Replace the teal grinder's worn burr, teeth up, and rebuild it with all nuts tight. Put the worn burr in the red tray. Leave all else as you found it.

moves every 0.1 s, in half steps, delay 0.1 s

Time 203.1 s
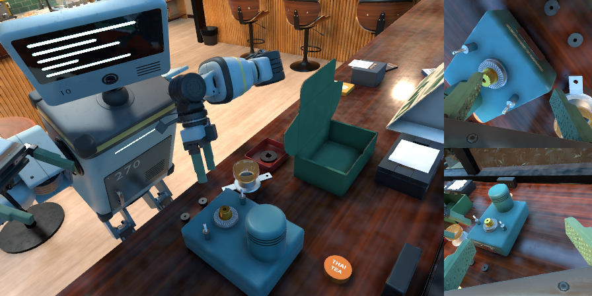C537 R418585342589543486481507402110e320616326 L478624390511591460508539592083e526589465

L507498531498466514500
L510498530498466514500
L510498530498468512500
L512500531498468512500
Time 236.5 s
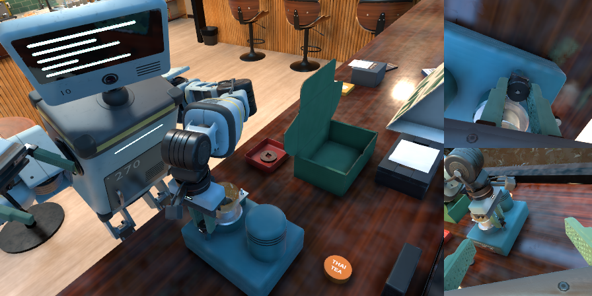C537 R418585342589543485481507402110e320616326 L475633355500600500431500572026e501593427

L502500501498610499500
L502500501500602500500
L502500501500564500500
L500500500500524500500
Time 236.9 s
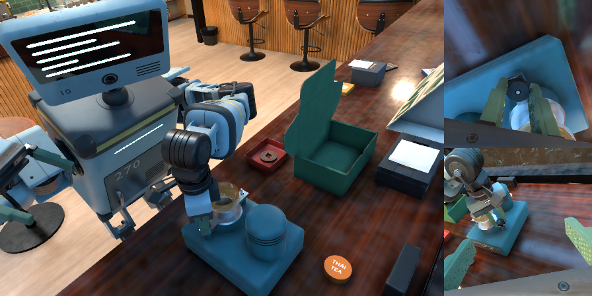C537 R417585342589543485481507402110e320616326 L475633355500600500493500600026e501595426

hold
hold
L502500501500464500510
L502500501500426500505
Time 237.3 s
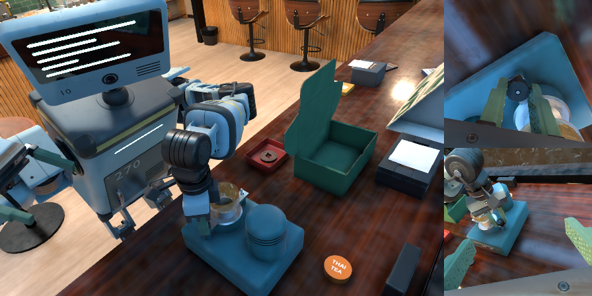C537 R418585342589543485481507402110e320616326 L475633355500600500484500599031e501595427

L500500500500404500500
L498500499500394500500
L498500499500390500500
L500500500500390500500
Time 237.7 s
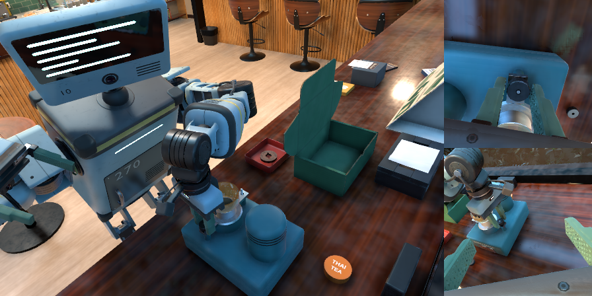C537 R418585342589543486481507402110e320616326 L475633355500600500420500560031e501594427

L500500500500390500500e497486503
L500498500500398500500
L500500500500436500500
L500500500
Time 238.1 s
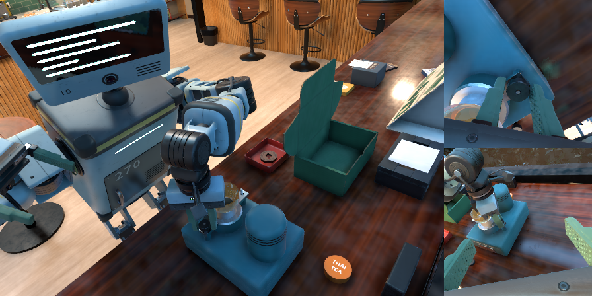C537 R418585343589543486481507402110e320616326 L475633355500600500400500496031e500591427

L500500500500496500500
hold
hold
L500500500500536500489
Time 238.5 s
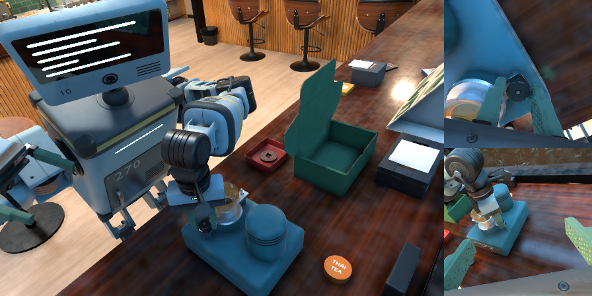C537 R418585342589543486481507402110e320616326 L475633355500600500400500494031e500591427

L500500500500574500500
L500500500500596500500
L500500500500606500500
L500500500500610500493
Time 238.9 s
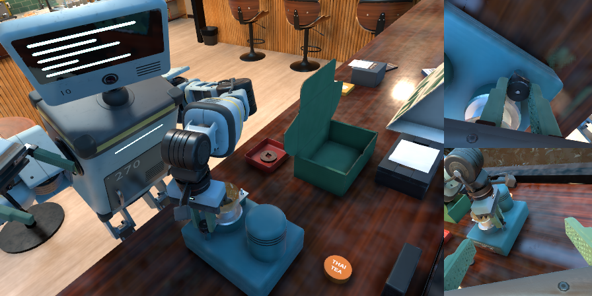C537 R418585342589543486481507402110e320616326 L475633355500600500418500557026e501593427

L500500500500610500504
L500500500500610500500
L502500501500602500500
L502500501500564500500
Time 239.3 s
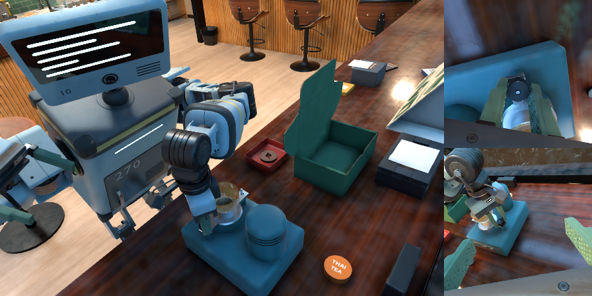C537 R418585342589543485481507402110e320616326 L475633355500600500484500599026e501595426

hold
L500500500500504500500
hold
hold
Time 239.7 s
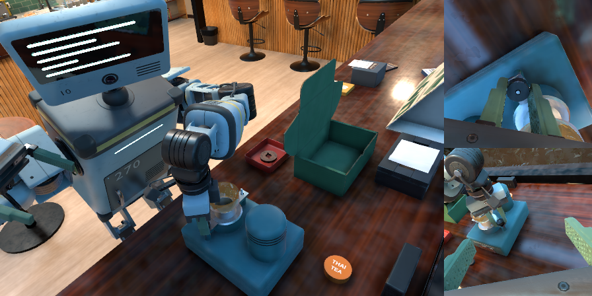C537 R418585342589543485481507402110e320616326 L475633355500600500494500600026e501595426

hold
L502500501500464500510
L502500501500426500505
L500500500500404500500
L498500499500396500500
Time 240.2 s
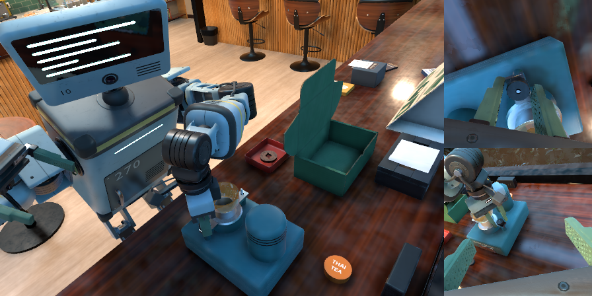C537 R418585342589543486481507402110e320616326 L476633355500600500460500591031e501594427

L498500499500392500500
L500500500500390500500e496484505
L500500500500390500500
L500498500500396500500
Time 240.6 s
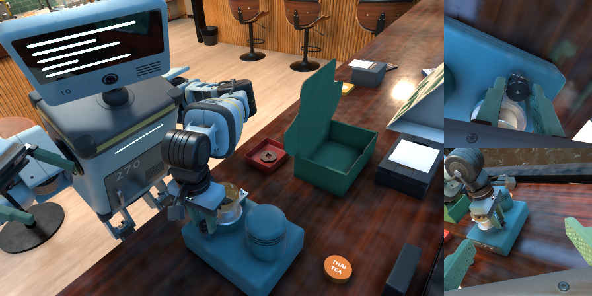C537 R418585342589543486481507402110e320616326 L475633355500600500406500533031e500592427

L500500500500436500500
L500500500500478500500
hold
hold
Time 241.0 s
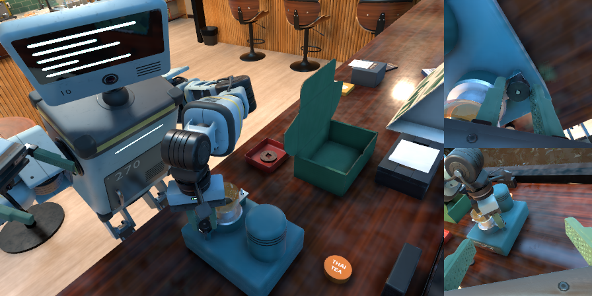C537 R418585342589543485481507402110e320616326 L475633355500600500400500494031e500591427

L500500500498536499489
L500500500498574499500
L500500500500594500500
L500500500500604500500
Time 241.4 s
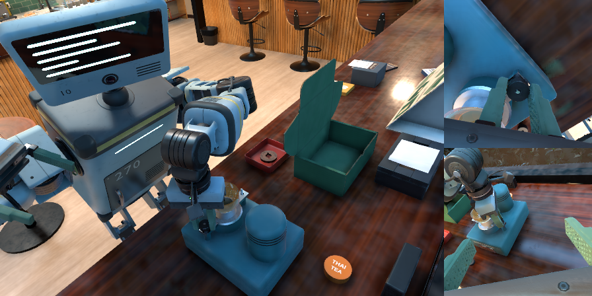C537 R418585342589543485481507402110e320616326 L475633355500600500404500530026e501592427

L500500500500610500500
L500500500501612498493
L500500500501610498504
L500500500500602500500
